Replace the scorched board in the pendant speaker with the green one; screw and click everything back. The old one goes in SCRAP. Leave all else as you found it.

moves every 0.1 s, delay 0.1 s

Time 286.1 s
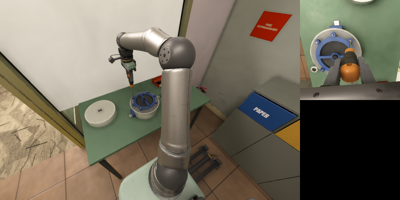C547 R466610399500600500456500590031e517536325

R500502499500561500500
R499502500500561500500
R499502500500560500500
R499502500500560500500
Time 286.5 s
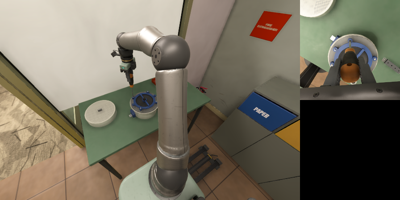C547 R466610399500600500542500591031e511534322

R499502500500561500500
R499502500500561500500e493498496
R499502500500560501500
R500502500500560501500
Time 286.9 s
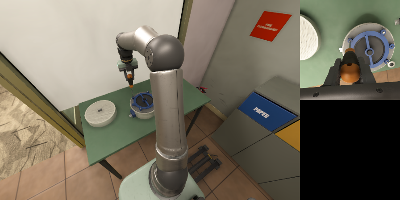C547 R466610398500600500599500513031e506533320

R499502500500561500500
R499502501500561500500
R499502501500560500500
R500502501500560500500
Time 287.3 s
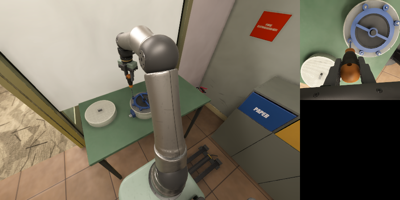C547 R466610399500600500572500430031e502533318

R500502501500561500500
R500502501500561500500
R500502501500560500500
R500502500500560500500e494500498
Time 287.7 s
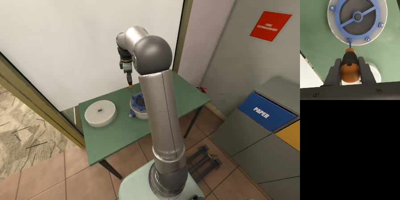C547 R466610399500600500502500400031e499533317

R500502500500561500500
R501502501500557500500
R500502500500536500500
R500502500
